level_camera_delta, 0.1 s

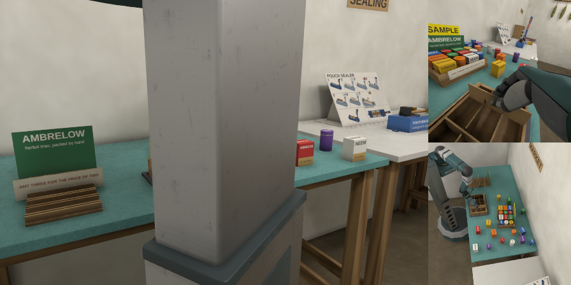R 29 224 869, -23 84 49, 83 -9 55, 0, tips 16 38 124, 21 54 125, 5 52 123. Base. Camera 322, 0 25 97, 100 0 0

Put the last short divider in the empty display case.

R499505502500500500500t501504498i500498499m500497499 B500500500
